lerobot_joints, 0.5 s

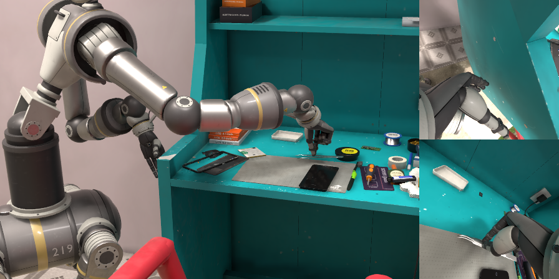R joints 65 62 -23 76 81 -60 -27, 717 -475 780, 0 0 -100, 93 36 0, 0, tips 12 33 104, 15 39 104, 5 38 53, -8 36 47, -19 35 43. L joints 33 -1 -69 119 0 -85 132, 356 -233 726, -15 -90 -41, -48 -30 83, 81, tips 13 10 103, 18 -89 104, 3 -89 105, -11 -90 102, -24 -88 86. Torso joints 112. Camera -230 -1834 1407, 39 86 -34, 90 -43 -3
{"right_j1.pos": 64.8, "right_j2.pos": 62.3, "right_j3.pos": -22.8, "right_j4.pos": 76.3, "right_j5.pos": 80.6, "right_j6.pos": -59.6, "right_j7.pos": -26.8, "right_grip.pos": 0, "right_thumb_x.pos": 11.6, "right_thumb_y.pos": 33.0, "right_thumb_z.pos": 103.5, "right_index_x.pos": 15.0, "right_index_y.pos": 39.2, "right_index_z.pos": 104.2, "right_middle_x.pos": 5.4, "right_middle_y.pos": 38.0, "right_middle_z.pos": 52.9, "right_ring_x.pos": -8.2, "right_ring_y.pos": 36.2, "right_ring_z.pos": 46.7, "right_little_x.pos": -18.6, "right_little_y.pos": 34.9, "right_little_z.pos": 42.9, "left_j1.pos": 32.7, "left_j2.pos": -1.1, "left_j3.pos": -68.5, "left_j4.pos": 119.4, "left_j5.pos": 0.1, "left_j6.pos": -85.2, "left_j7.pos": 132.0, "left_grip.pos": 100, "left_thumb_x.pos": 12.6, "left_thumb_y.pos": 10.3, "left_thumb_z.pos": 103.3, "left_index_x.pos": 17.7, "left_index_y.pos": -89.0, "left_index_z.pos": 104.3, "left_middle_x.pos": 3.3, "left_middle_y.pos": -89.5, "left_middle_z.pos": 105.3, "left_ring_x.pos": -10.6, "left_ring_y.pos": -90.1, "left_ring_z.pos": 102.1, "left_little_x.pos": -23.6, "left_little_y.pos": -87.9, "left_little_z.pos": 85.7, "t1.pos": 112.2}

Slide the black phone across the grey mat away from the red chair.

{"right_j1.pos": 64.8, "right_j2.pos": 62.3, "right_j3.pos": -22.8, "right_j4.pos": 76.2, "right_j5.pos": 80.6, "right_j6.pos": -59.7, "right_j7.pos": -26.8, "right_grip.pos": 60, "right_thumb_x.pos": 11.9, "right_thumb_y.pos": -5.2, "right_thumb_z.pos": 104.5, "right_index_x.pos": 11.9, "right_index_y.pos": 85.8, "right_index_z.pos": 104.6, "right_middle_x.pos": 5.4, "right_middle_y.pos": 36.8, "right_middle_z.pos": 60.2, "right_ring_x.pos": -8.2, "right_ring_y.pos": 33.6, "right_ring_z.pos": 52.8, "right_little_x.pos": -17.6, "right_little_y.pos": 32.9, "right_little_z.pos": 47.5, "left_j1.pos": 32.7, "left_j2.pos": -1.1, "left_j3.pos": -68.5, "left_j4.pos": 119.4, "left_j5.pos": 0.2, "left_j6.pos": -85.2, "left_j7.pos": 132.0, "left_grip.pos": 100, "left_thumb_x.pos": 12.6, "left_thumb_y.pos": 10.3, "left_thumb_z.pos": 103.3, "left_index_x.pos": 17.8, "left_index_y.pos": -89.0, "left_index_z.pos": 104.3, "left_middle_x.pos": 3.3, "left_middle_y.pos": -89.5, "left_middle_z.pos": 105.3, "left_ring_x.pos": -10.6, "left_ring_y.pos": -90.1, "left_ring_z.pos": 102.1, "left_little_x.pos": -23.6, "left_little_y.pos": -87.9, "left_little_z.pos": 85.7, "t1.pos": 112.2}
